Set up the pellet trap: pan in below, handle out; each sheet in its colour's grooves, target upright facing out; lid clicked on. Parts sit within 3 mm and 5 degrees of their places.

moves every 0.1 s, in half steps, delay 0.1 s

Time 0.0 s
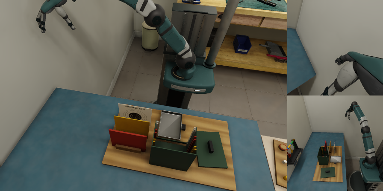C550 R412599426500600500402500481096t515488623i524605624m506606625e514594450

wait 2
Ri501500500
Ri502500500m501500500
Rm502500500
Rm502500500
hold
Ri501500500
hold
Rt500501500i499499500m499499500
Rt502508501i498496501m498485501
Rt502512502i498484504m498484501
Rt503515501i501484503m498487501
Rt502515501i502483503m499484499
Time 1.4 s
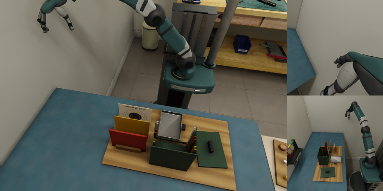C550 R412599426500600500402500481082t517497625i522596627m504593626e514594450

Rt502511500i501483501m499485499
Ri500483500m500486499
Ri499484499m500488499
Ri498484497m501488498
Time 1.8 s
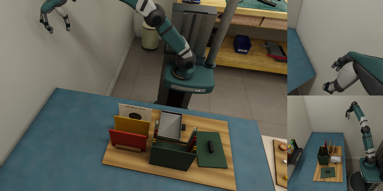C550 R412599426500600500402500481050t519510625i523574628m503576625e514594450

Ri498484497m501488498
Ri498484496m501488498
Ri499485495m500489498
Rm500489497
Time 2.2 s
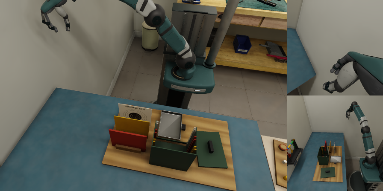C550 R412599426500600500402500481032t519511625i521554625m504561623e514594450

Ri500494497m500489496
Ri500497498m501491496
R500502500e512482502
Re522464504
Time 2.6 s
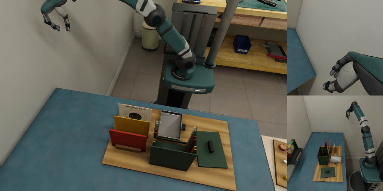C550 R412599426500600500402500481021t519511625i521546620m505548619e514594450

Re525452505
Re525450505
Re524448505
Re522450504
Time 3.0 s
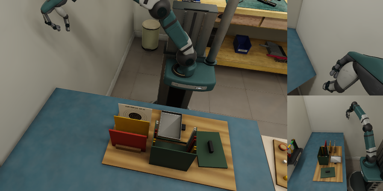C550 R412599426500600500402500481020t519511625i521545620m505547618e518585451

Re518454504
R500498500e514460503
Re510470502
hold
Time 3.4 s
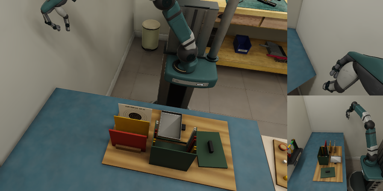C550 R412599426500600500402500481020t519511625i521545620m505547618e522575452

hold
hold
hold
B499500500
B490500500
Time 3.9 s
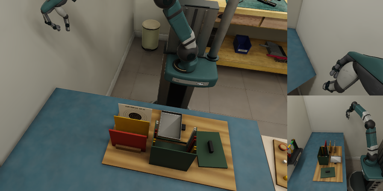C550 R412599426500600500402500481020t519511625i521545620m505547618e523573452

B475500500
B462500500
B458500500
B463500500
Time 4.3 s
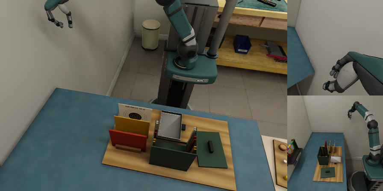C550 R414599436500600500402500481020t519511625i521545620m505547618e524573461

B478500500
hold
hold
hold
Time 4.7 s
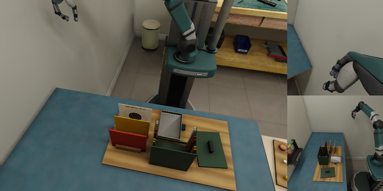C550 R416599446500600500402500481020t519511625i521545620m505547618e526573471

hold
hold
hold
hold
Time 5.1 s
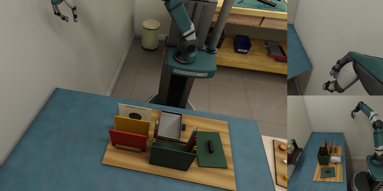C550 R416599445500600500402500481020t519511625i521545620m505547618e526573471

hold
R518510491493508495500
R538522481486518489500
R560534473479528482500
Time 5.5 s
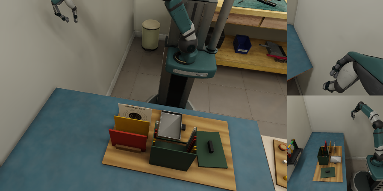C550 R417600445502600498401501483020t519511625i521545620m505547618e527573471

R574542466476538477500
R581546461475542474500
R588548459475544474500
R588548459479544473500
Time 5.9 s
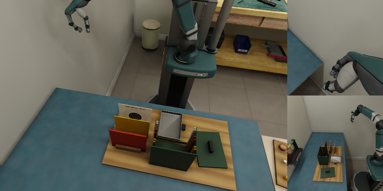C550 R432608437514597479402516507020t519511625i521545620m505547618e539567472

R588546459481542472500
R588548457483542472500
R589548455485542474500
R589546455489542473500
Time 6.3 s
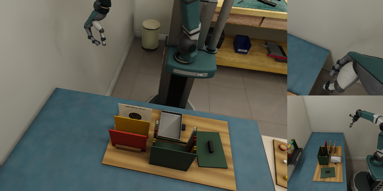C550 R452619427522588458414537534020t519511625i521545620m505547618e551564473

R591546455491542474500
R591548455495540475500
R591546455497538475500
R591548453500538478500
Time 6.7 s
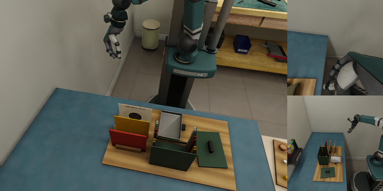C550 R472629417522581445436555555020t519511625i521545620m505547618e559563474

R589548453502536478500
R591548453506534481500
R589548453508532481500
R589548453511530484500
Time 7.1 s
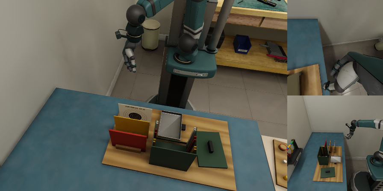C550 R491639407519578440463562569020t519511625i521545620m505547618e563562475

R589550453513530486500
R589550453515530489500
R587552452518528491500
R585554452520526494500
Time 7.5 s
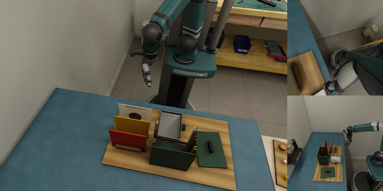C550 R511650397513582444487557581020t519511625i521545620m505547618e562563471

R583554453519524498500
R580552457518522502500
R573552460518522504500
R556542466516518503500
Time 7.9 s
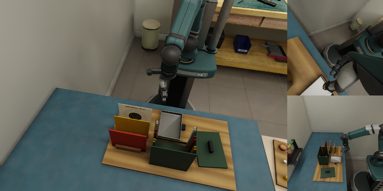C550 R530662388505589455505545589020t519511625i521545620m505547618e560565460

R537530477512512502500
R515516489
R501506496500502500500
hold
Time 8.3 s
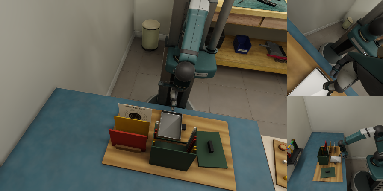C550 R539670383499593463513537592020t519511625i521545620m505547618e560567451

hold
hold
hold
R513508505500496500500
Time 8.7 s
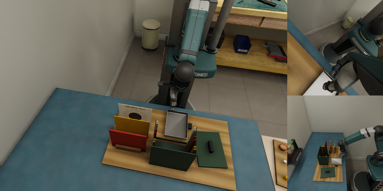C550 R539670383499593462513538592020t519511625i521545620m505547618e560567451

R529516510500492500500
R535526511500490500500
R531534510500492500500
R515540505500494500500
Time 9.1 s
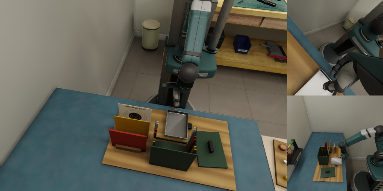C550 R544673384500593462509538592020t519511625i521545620m505547618e561567451

R504542501
R498532498500500500500
R498522498
R498510498
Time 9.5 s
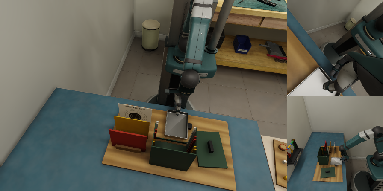C550 R546681384502593462507538592020t519511625i521545620m505547618e561569447

hold
hold
hold
Rt501517501
Rt501520500
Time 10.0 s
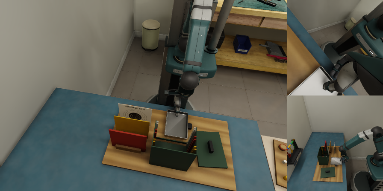C550 R546683384501593462507538592020t519511625i521545620m505547618e561569446

Rt501521499
Rt502521496
Rt501523494
Rt500525492i499500499
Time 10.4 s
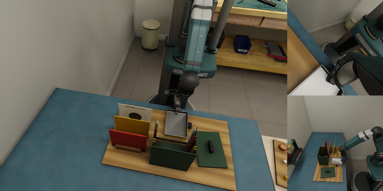C550 R546682384501593462507538592001t520531625i521546620m505547618e561569446

Rt498526490i499497498
Rt498527489i499494496m499499500
Rt498525489i500490495m499496499
Ri500487493m500494498
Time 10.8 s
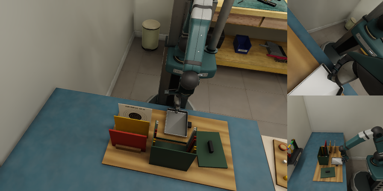C550 R546682384501592462507538592000t520537624i520549621m505548619e561569446

Rm501492497
hold
R500502500498500500500i501496498m501498497
R500490500491500502500i501494498m500497496
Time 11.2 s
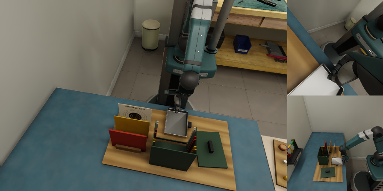C550 R546682384501593462507538592000t519536624i519548620m504548620e561569446

R500478500483500503500i501491496m500496495
R498470500476500505500m500492493
R498470500473500505500i500488494m501489492
R498476498475500505500i500487493m500489493
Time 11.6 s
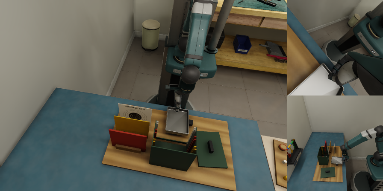C550 R546678384499588452506547588000t519538624i520550622m505549618e563566453

R500482500479500504500
R500490500
R500496500496500501500
hold
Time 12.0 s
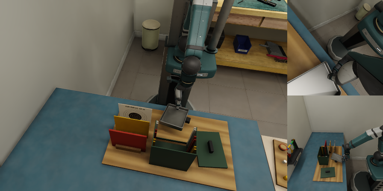C550 R546674383497580440504560580000t520537624i519549621m505546617e564564462

hold
R491498502500488500500
R481500502500474500500
R469500504498460500500
